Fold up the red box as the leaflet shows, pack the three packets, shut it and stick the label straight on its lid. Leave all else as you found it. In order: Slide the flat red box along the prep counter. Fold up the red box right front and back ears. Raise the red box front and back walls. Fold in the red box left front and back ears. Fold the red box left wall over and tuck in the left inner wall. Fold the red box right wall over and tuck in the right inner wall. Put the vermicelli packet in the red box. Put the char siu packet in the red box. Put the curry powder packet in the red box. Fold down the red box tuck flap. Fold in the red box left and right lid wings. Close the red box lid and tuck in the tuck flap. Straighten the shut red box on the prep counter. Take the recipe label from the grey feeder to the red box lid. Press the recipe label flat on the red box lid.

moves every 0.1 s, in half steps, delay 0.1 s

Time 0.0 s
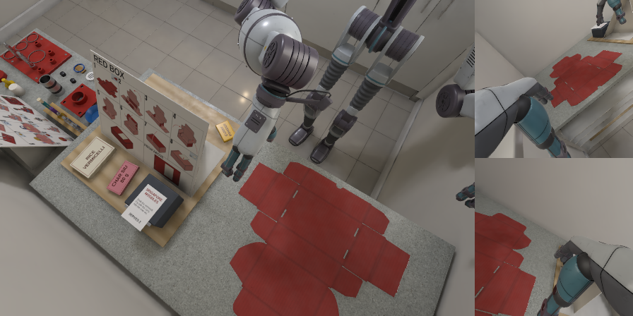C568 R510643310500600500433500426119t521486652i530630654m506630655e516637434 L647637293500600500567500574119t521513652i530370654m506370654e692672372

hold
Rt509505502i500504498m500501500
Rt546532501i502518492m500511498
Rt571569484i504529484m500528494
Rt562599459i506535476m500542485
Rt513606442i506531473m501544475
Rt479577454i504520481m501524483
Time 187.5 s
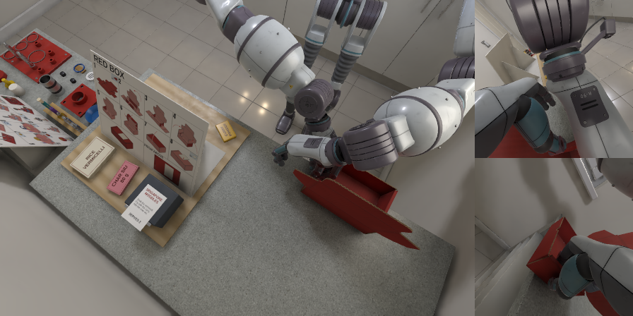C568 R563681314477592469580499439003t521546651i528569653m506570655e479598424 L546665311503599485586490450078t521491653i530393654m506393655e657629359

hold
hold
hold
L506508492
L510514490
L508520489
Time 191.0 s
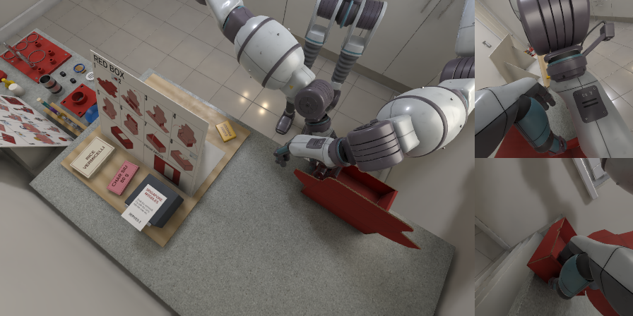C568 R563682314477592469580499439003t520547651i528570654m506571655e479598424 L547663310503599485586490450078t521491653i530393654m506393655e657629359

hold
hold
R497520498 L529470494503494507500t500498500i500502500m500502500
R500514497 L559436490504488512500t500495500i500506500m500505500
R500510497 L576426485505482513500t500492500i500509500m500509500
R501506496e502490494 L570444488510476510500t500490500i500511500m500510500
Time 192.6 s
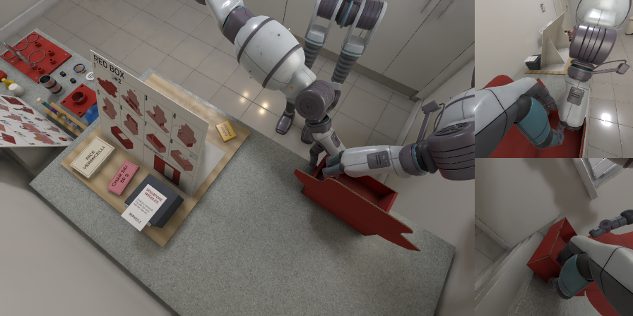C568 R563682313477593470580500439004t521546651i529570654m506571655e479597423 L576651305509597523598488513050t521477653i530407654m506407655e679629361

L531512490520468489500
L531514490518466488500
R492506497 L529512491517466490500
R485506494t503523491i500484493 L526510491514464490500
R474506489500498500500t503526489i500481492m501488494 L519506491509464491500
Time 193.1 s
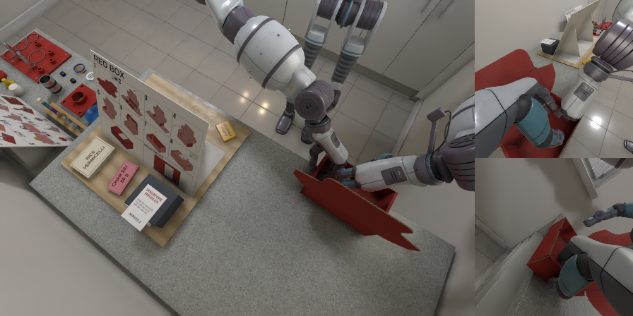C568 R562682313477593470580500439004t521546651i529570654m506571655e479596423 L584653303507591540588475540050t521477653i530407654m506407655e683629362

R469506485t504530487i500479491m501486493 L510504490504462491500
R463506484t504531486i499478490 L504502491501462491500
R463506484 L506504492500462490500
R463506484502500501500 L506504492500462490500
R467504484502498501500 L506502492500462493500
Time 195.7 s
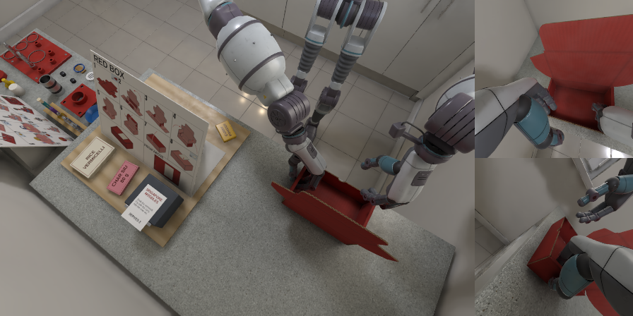C568 R547682305478593470581500441003t520547651i528570654m506571655e477591423 L588652296482592536492462592050t521477653i530407654m506407655e684632364

Rt504529488i501479491
Rt502515495i501490496m500493497
Rt501500500i501500500m500499500
Rt500499500i501501500m500501500
hold
Rt500500499i499500500m500501500
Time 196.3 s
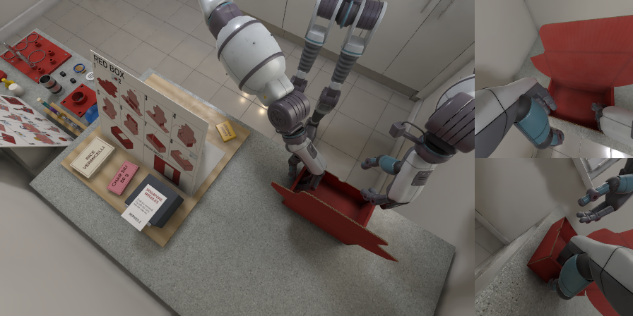C568 R546682305478593470581500441007t520544652i528572654m506572656e477591423 L588652296482592536492462592050t521477653i530407654m506407655e684632364

Rt500499500i499501500m500501500
Rt500495500i500505500m500506499
Rt501489501i501511500m501512499
Rt501488501i502513500m500511499
Rt501493502i502508501m500506500
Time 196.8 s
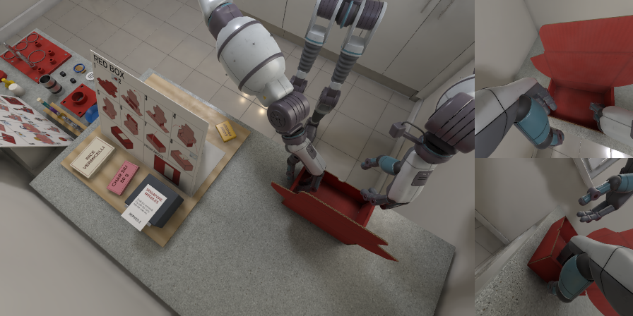C568 R546682305478593470581500441027t520535652i528582654m506583655e477591423 L588652296482592536492462592050t521477653i530407654m506407655e684632364

Rt501497501
Ri501499500
Ri500499500
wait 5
R500502503
hold
hold
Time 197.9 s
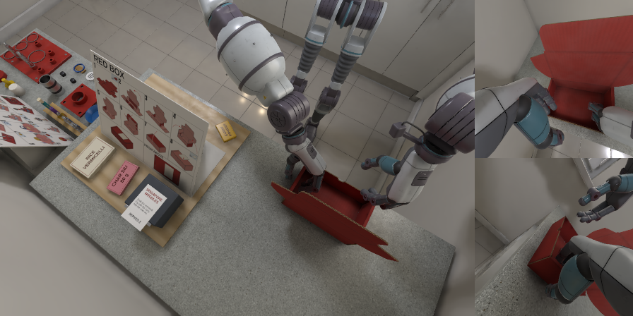C568 R546682306478593470581500441032t521532653i529584655m506585655e476591423 L588652296482592536492462592050t521477653i530407654m506407655e684632364

hold
R500474503
R503444507e483466503
R502414514500502497500e475452512
R499408526501506496500t500498500i500502500m500501500e468456524
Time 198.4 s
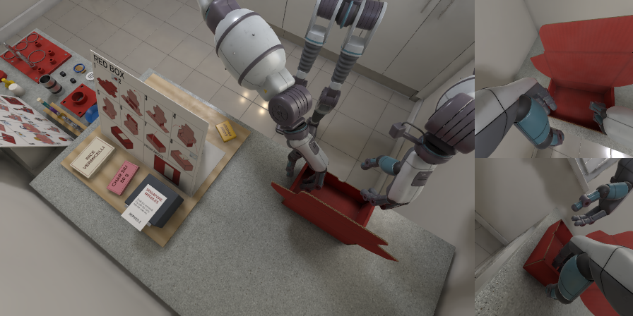C568 R547672307478593470581500441032t521532653i529584655m506585655e473585424 L588652296482592536492462592050t521477653i530407654m506407655e684632364

R481412541499516492500t500495500i500505500m500505500e454470548 L500500500
R465426556498524486500t500492500i500508500m500508500
R454448565495530482500t500490500i500510500m500510500
R451458566495532482500t500489500i500511500m500511500
R450466568495534482500t500488500i500511500m500511500
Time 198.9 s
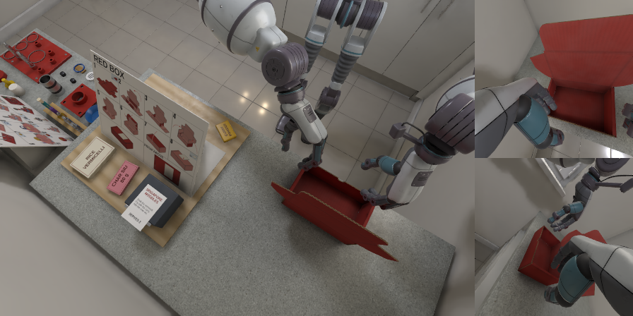C568 R538654321483594471565489425055t521521653i530596655m506596655e460583443 L588652296482592536492462592050t521477653i530407654m506407655e684632364

R451468566495532482500t500488500i500511500m500511500
R451468566494532484500t500488500i500511500m500511500
R450468565494532484500t500489500i500511500m500511500e469510593
R450470568495534482500t500489500i500511500m500511500e472506593
R451468563495532482500t500489500i500510500m500511500e476502590
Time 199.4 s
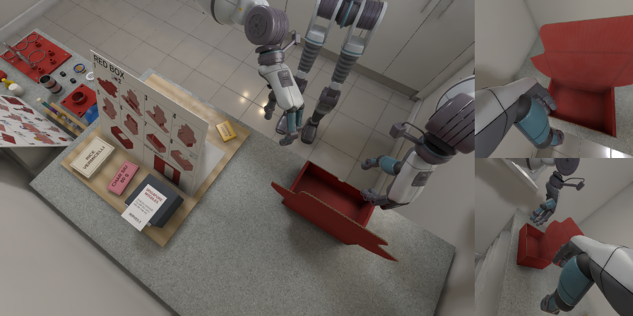C568 R526645338489595470538476411090t521503653i530614655m506614655e451587468 L588652296482592536492462592050t521477653i530407654m506407655e684632364

R459476554496528485500t500489500i500510500m500511500e483502576
R468480541497522490500
R484490523499512494500
R494498508
hold
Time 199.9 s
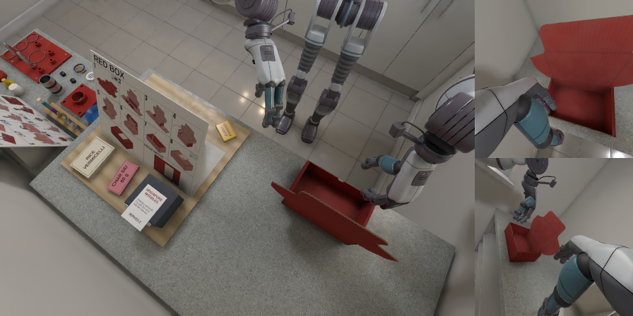C568 R519640348493595469521471407112t521492653i530624655m506624655e448587481 L588652296482592536492462592050t521477653i530407654m506407655e684632364

hold
hold
hold
B500499501
B500497503
B500493507
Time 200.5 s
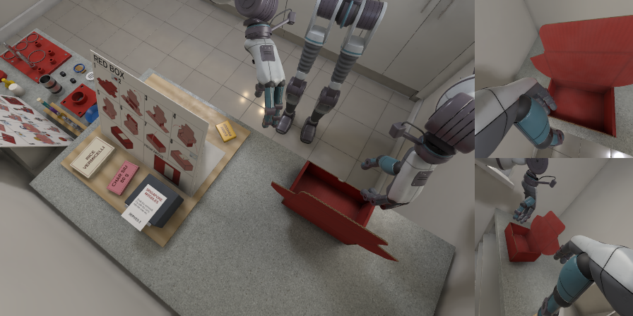C568 R519640348493595469521471407112t521492653i530624655m506624655e448587480 L588652296482592536492462592050t521477653i530407654m506407655e683632365

B500489512
B501485516
B501481519
B501477523
B501474526
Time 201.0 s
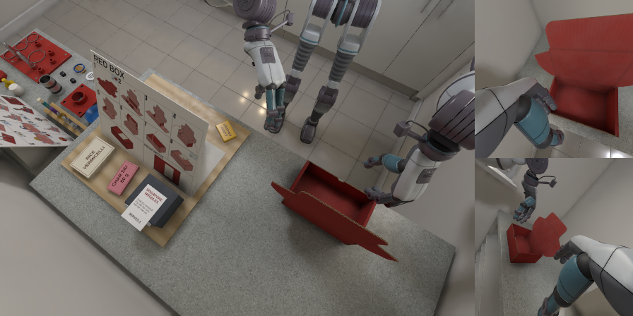C568 R519640345494595469526471408112t521492653i530624655m506624655e440587473 L591652298480592535487462592050t521477653i530407654m506407655e682632372

B501472529
B501469532
B501467535
B502465537
B502463538
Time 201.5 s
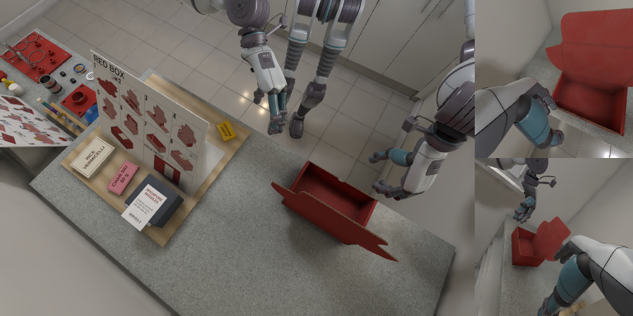C568 R520640341498595468536471411112t521492653i530624655m506624655e426587459 L597652302476592532476462590050t521477653i530407654m506407655e679632387

B502461539
B502461541
B502460542
B502460542
B502460541
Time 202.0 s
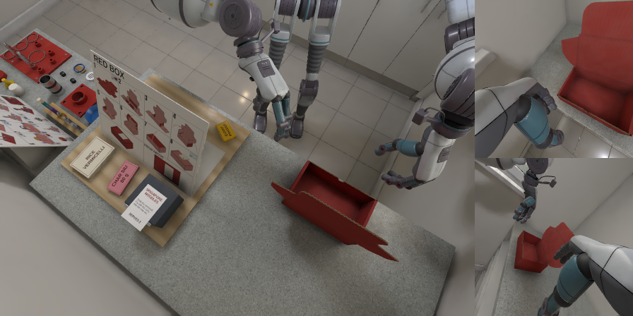C568 R522640336502595468549471418112t521492653i530624655m506624655e412587438 L604652308472592528463462585050t521477653i530407654m506407655e672632405

B502461540
B502462539
B502463538
B502465536
B502467534
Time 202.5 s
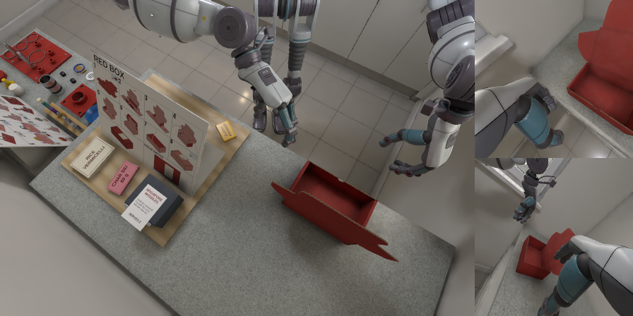C568 R524640331507595469560471426112t521492653i530624655m506624655e401587417 L609652316468592524451462579050t521477653i530407654m506407655e663632421

B501470532
B501472529
B501475526
B501478522
B500482519
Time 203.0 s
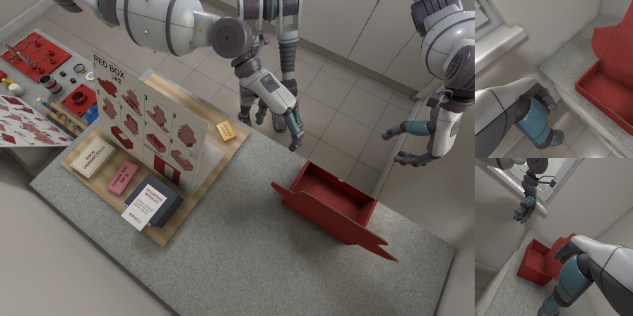C568 R527640328510595470568471432112t521492653i530624655m506624655e395587400 L613652321465592520443462573050t521477653i530407654m506407655e656632431

B500486515
B500489511
B501493507
hold
hold
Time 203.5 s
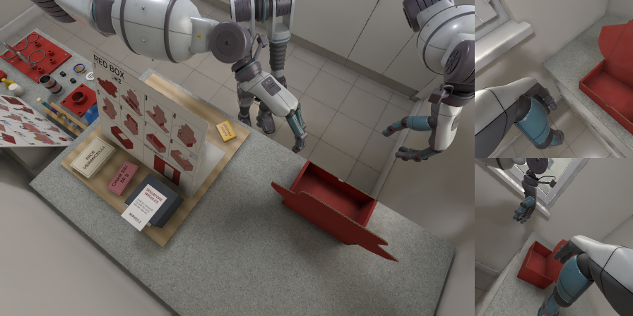C568 R528640327512595471571471436112t521492653i530624655m506624655e393587394 L614652324465592519440462571050t521477653i530407654m506407655e653632435

hold
hold
hold
hold
hold
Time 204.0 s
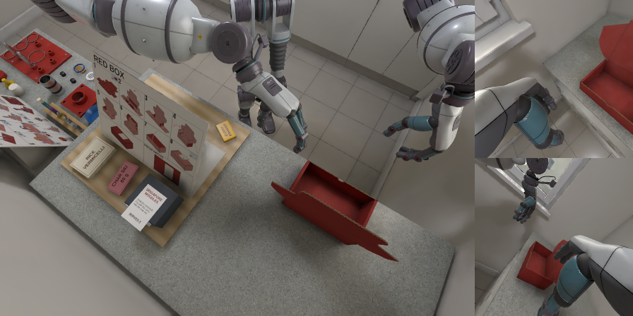C568 R528640327512595471571471435112t521492653i530624655m506624655e393587394 L614652324465592519440462571050t521477653i530407654m506407655e653632435

hold
hold
hold
hold
R492482480
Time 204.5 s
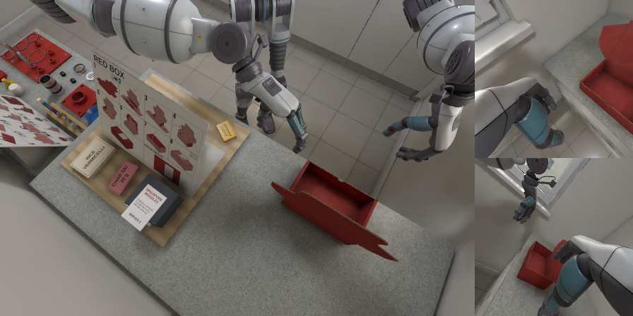C568 R528640326512595471571471435112t521492653i530624655m506624655e393587394 L614652324465592519440462571050t521477653i530407654m506407655e653632435

R483464459502498501500
R473444437503496502500
R468434424506496502500
R465428417506496502500
R464428419506496502500
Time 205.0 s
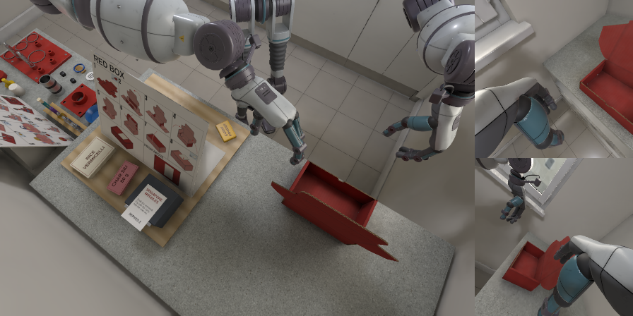C568 R521626310511596474573475437112t521492653i530624655m506624655e393577392 L614652324465592519440462571050t521477653i530407654m506407655e653632435

R455434425505496503500
R441440431505496503500e494458498
R419456445505496503500e480464515
R403474464506496502500e469476530
R393496488506496502500
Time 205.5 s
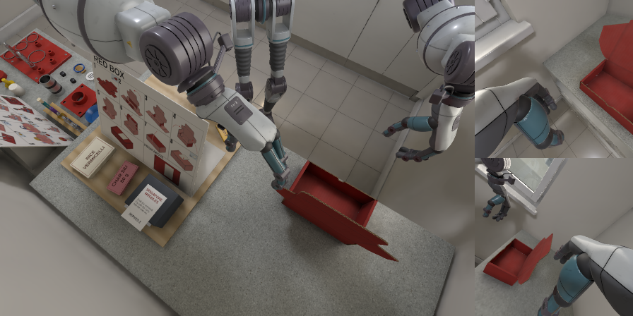C568 R503613295509597479576480439112t521492653i530624655m506624655e390567393 L614652324465592519440462571050t521477653i530407654m506407655e653632435

R391514506505496503500
R393528520505496503500
R397532525505496503500
R397534528505496503500
R397534528505498503500
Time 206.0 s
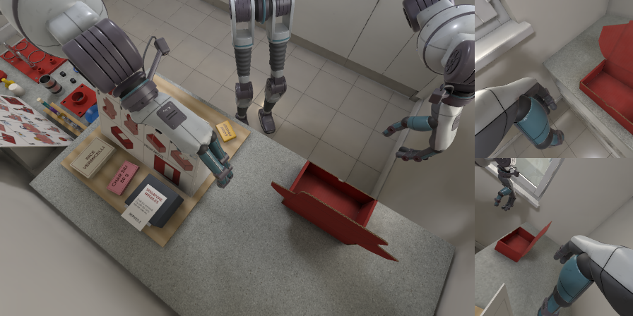C568 R475620299507598484579484441112t521492653i530624655m506624655e377568409 L614652324465592519440462571050t521477653i530407654m506407655e653632435

R397532528506498502500e461490558
R397534528506496502500e465488556
R397534528505496503500
R397532528505496503500
R397534528506496502500
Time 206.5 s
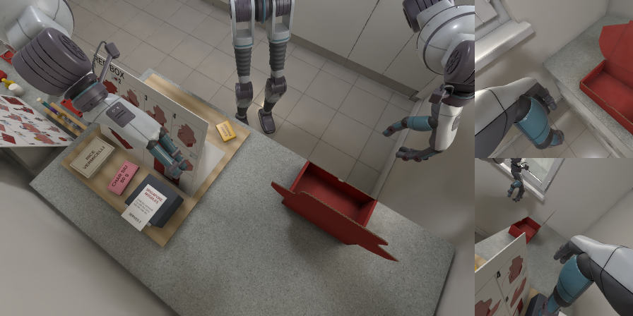C568 R448628307506599488581488443112t521492653i530624655m506624655e368566424 L614652324465592519440462571050t521477653i530407654m506407655e653632435

R397536528506496502500
R397534528505498503500
R396534527505498503500
R397534528507496505500
R398534526507496505500
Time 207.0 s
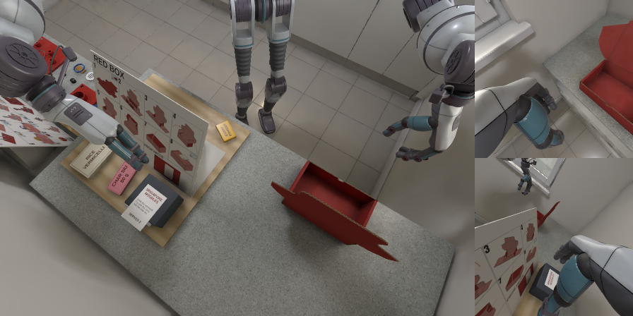C568 R421637315504600492583493445112t521492653i530624655m506624655e364564436 L614652324465592519440462571050t521477653i530407654m506407655e653632435

R398534526505496503500
R397534528506496502500
R397534528506496502500
R397534528505498503500
R398536526505498503500
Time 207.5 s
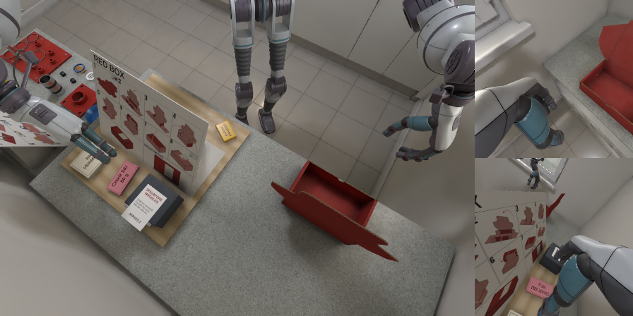C568 R394646322502600497585496448112t521492653i530624655m506624655e362563442 L614652324465592519440462571050t521477653i530407654m506407655e653632435

R403542527505496503500
R416560522
R437576517503498502500
R467580509
R489568502
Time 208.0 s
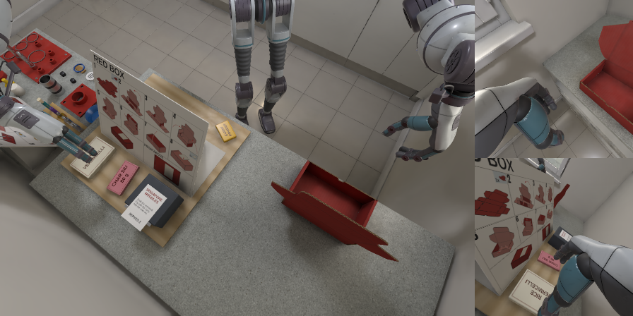C568 R375662328501600500587499450112t521492653i530624655m506624655e362566439 L614652324465592519440462571050t521477653i530407654m506407655e653632435

R500540500
hold
hold
R499500502
R500506500
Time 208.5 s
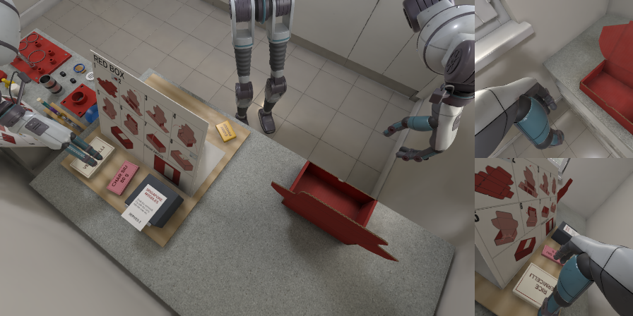C568 R375667328501600500586499450112t521492653i530624655m506624655e363567438 L614652324465592519440462571050t521477653i530407654m506407655e653632435

R500526503502502501500
R503546507502504501500
R503554507500504500500e505506489
R501550506
R500546500
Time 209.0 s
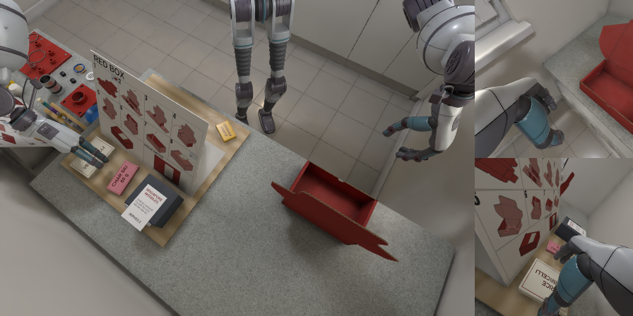C568 R375677329500600500585499448112t521492653i530624655m506624655e364569435 L614652324465592519440462571050t521477653i530407654m506407655e653632435

R500550503
R500540500
R501528498499502502500
R499520502
R499518502t501500500
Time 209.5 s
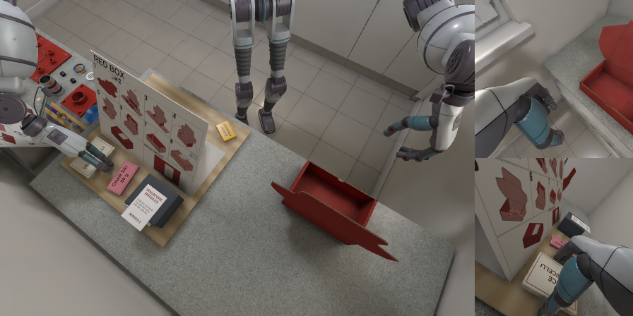C568 R375684329501600498585498447112t520492653i530624655m506624654e365572433 L614652324464592519440462571050t521477653i530407654m506407655e653632435

hold
hold
R500510500
R500502500t501502500m499497501
R500500500t501505500i500496500m500493501
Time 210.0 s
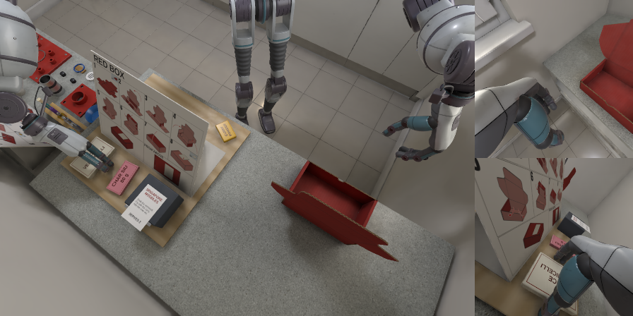C568 R375684329501600499585499447112t521492653i530624655m506624654e365572434 L614652324464592519440462571050t521477653i530407654m506407655e653632435

Rt501508500i500493499m500490500
Rt500510500i500491499m500488500
Rt500511500i500491499m500488500
Rt500506500i500495500m500495500
Rt500506500i500494500m500495500
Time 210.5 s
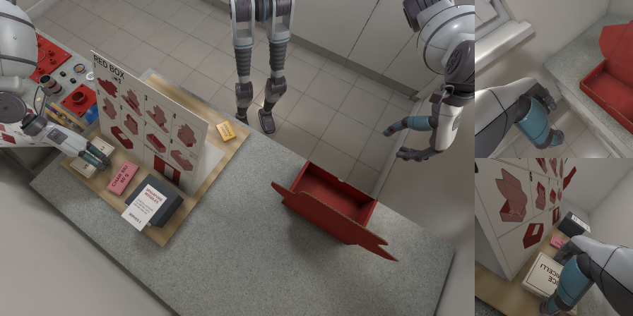C568 R375684329500600499585500447088t521503653i530611654m506612654e365572434 L614652324465592519440462571050t521477653i530407654m506407655e653632435

Rt500503500i500497500m500499500
Rt500507501i500495501m500497501
Rt500512501i500493501m500496500
R500498500
R500480500
R500456500
R500438500t501511500
R499440502
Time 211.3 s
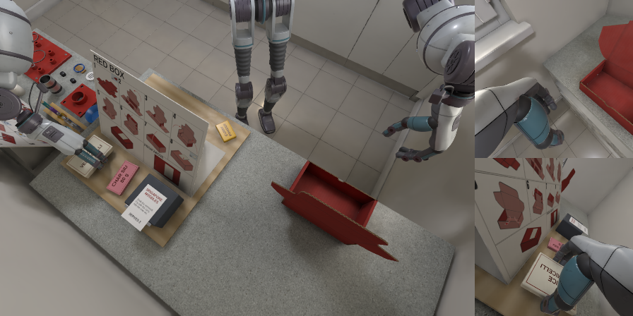C568 R375677329500600500585500447086t521505653i530610655m506611654e364569437 L614652323465592519440462571050t521477653i530407654m506407655e653632435

R500462500
hold
hold
hold
R500474507
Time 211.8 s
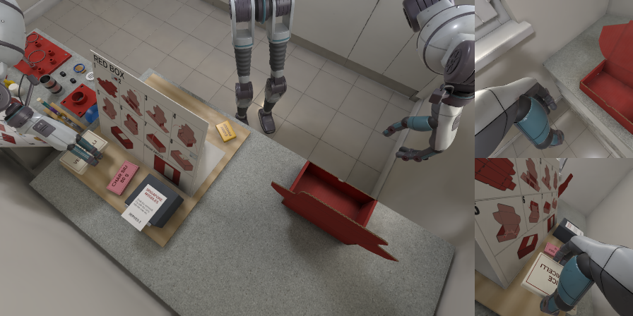C568 R375672329500600500585500447085t521505653i530610655m506611654e363567438 L614652324465592519440462571050t521477653i530407654m506407655e653632435

R502442514
R504410522
R506398526
R506390526
R504390525
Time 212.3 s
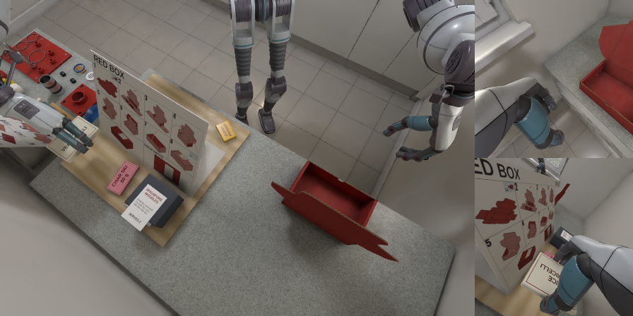C568 R376650334499600499585500447085t521505653i530610655m506611654e359559450 L614652324465592519440462571050t521477653i530407654m506407655e653632435

R504390525
R504392525e493482549
R506390526
R507390525
R516390523
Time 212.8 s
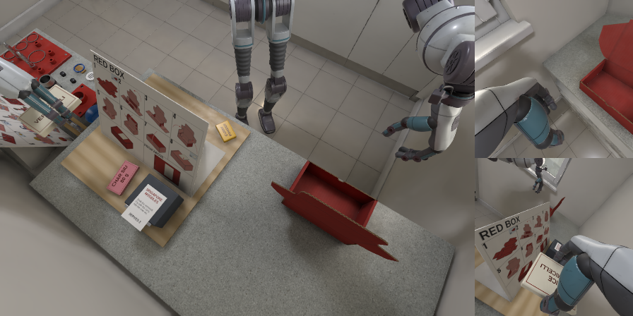C568 R377621341499600499585500447085t522505653i530610655m506611654e358553462 L614652324465592519440462571050t521477653i530407654m506407655e653632435

R531396519
R551408511
R574422503501502498500
R592446494
R604466485
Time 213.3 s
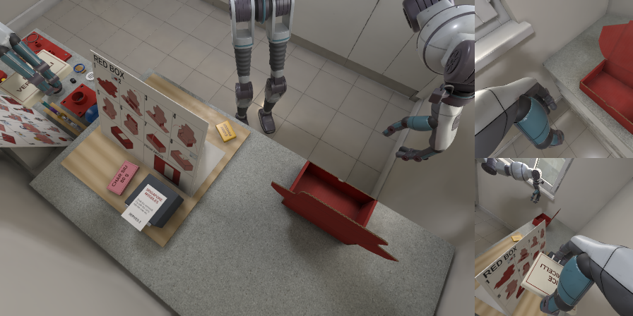C568 R393599343500600500584500446085t522505653i530610655m506611654e357551465 L614652324465592519440462571050t521477653i530407654m506407655e653632435

R610486479
R611496478
R611500478
R611498478
R611498478
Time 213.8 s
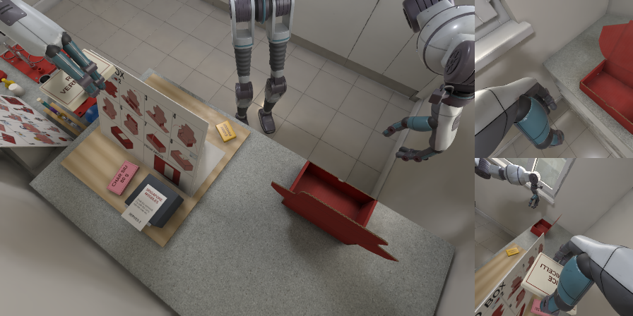C568 R422597338500600500584500446085t522505653i530610655m506611654e359554453 L614652324465592519440462571050t521477653i530407654m506407655e653632435

R611500478
R611500478
R611500478
R611500478e526520425
R609500477e530516423
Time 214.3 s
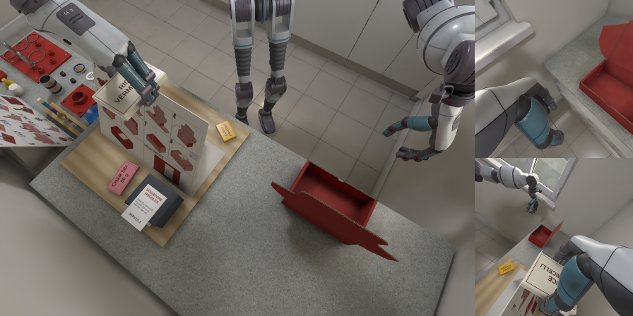C568 R451597332500600500584500446085t522505653i530610655m506611654e364561434 L614652324465592519440462571050t521477653i530407654m506407655e653632435

R609496477498502499500
R611500478
R611502478
R611500478
R611498478
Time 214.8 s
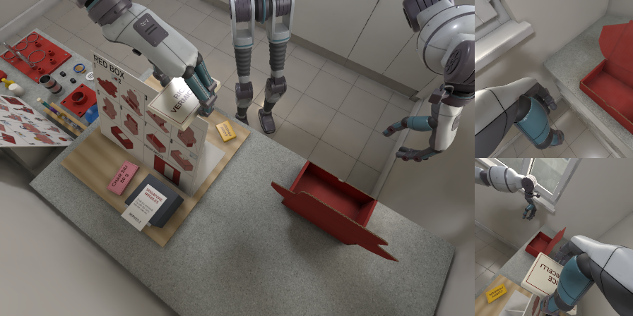C568 R480597325500600500584500445085t522505653i530610655m506611654e375566412 L614652324465592519440462571050t521477653i530407654m506407655e653632435

R611498478e560510418
R611500478e564506420
R611498478t499511500e567506422
R610502479e573510424
R611500478e576508426
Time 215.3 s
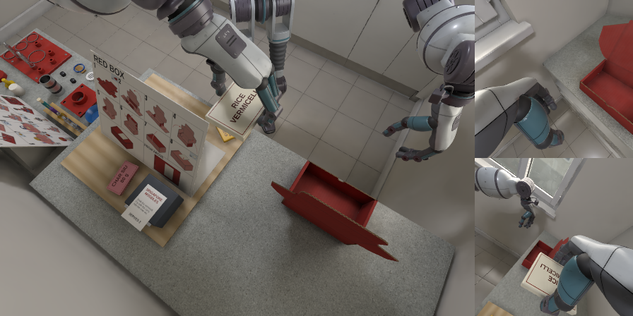C568 R509597320500600500584500445085t521505653i530610655m506611654e393569390 L614652324465592519440462571050t521477653i530407654m506407655e653632435

R611498478e581504430
R611500478e583504434
R610498479e587502439
R610500479500502500500e589500443
R611500478e591500447
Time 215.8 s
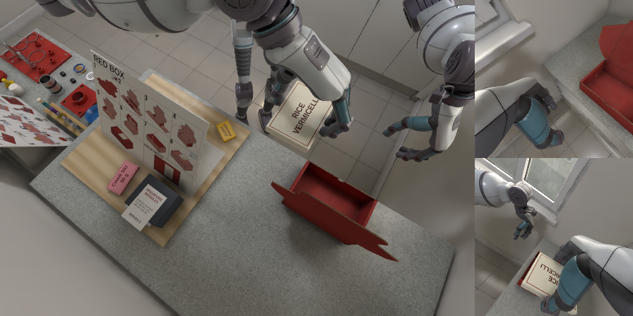C568 R538597314500600501583501445085t520505653i530610655m506611654e416569373 L614652324465592519440462571050t521477653i530407654m506407655e653632435

R609502477e593500451
R607514473e593504458
R601530471t501511501m500496500e589510464
R587552466
R566574461
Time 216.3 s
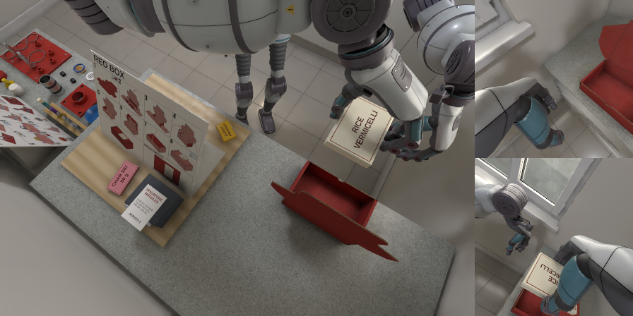C568 R565603306499600501583501445085t521505653i530610655m506611654e440571362 L614652324465592519440462571050t521477653i530407654m506407655e653632435

R540592460
R518600461
R501608464e510548507
R493610465498502499500e503546510
R490610466e505548511
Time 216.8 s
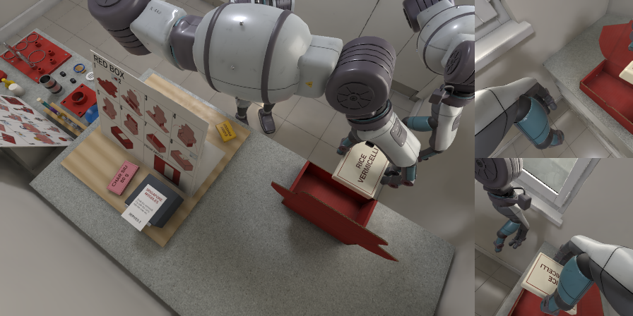C568 R571629296500600501583501444085t521505654i530610655m506611654e448583362 L614652324465592519440462571050t521477653i530407654m506407655e653632435

R490612466e508552510
R490612469e510552510
R491608474e512550511
R494592484e511542512
R497572493e508532510
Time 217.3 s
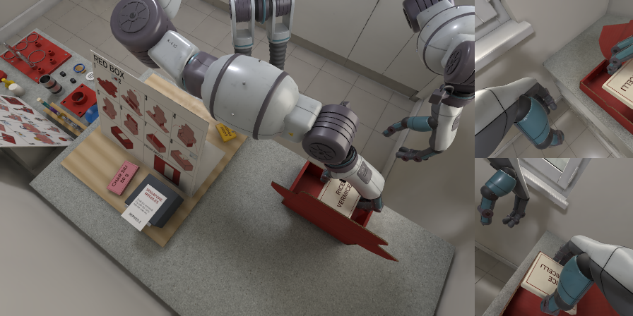C568 R569656289500600501583501444085t521505654i530610655m506611654e452595364 L614652324465592519440462571050t521477653i530407654m506407655e653632435

R498540499
R498516503
hold
hold
R500502500
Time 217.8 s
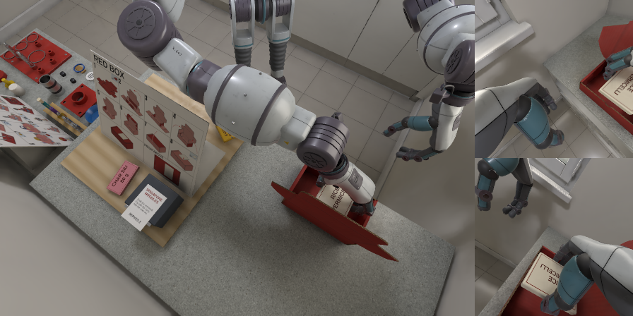C568 R569661289500600500583500444085t521505654i530610655m506611654e452598365 L614652324465592519440462571050t521477653i530407654m506407655e653632435

Re504524508
Rt502511500e507546517
Re512558521
Re516558523
Re520558524
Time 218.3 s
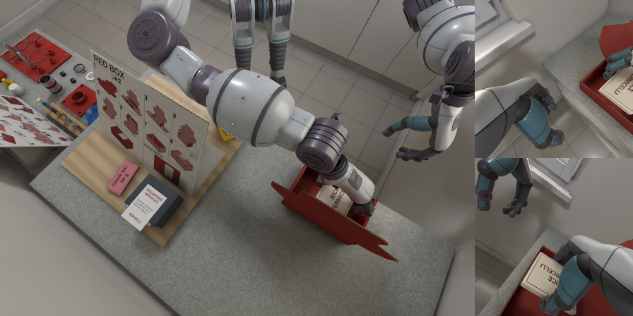C568 R569662289500600500583500444085t522505653i530610655m506611654e455608369 L614652324465592519440462571050t521477653i530407654m506407655e653632435

Re522556525
R500502500e524554524
R500500500e528552527
Re529546525
R500500500
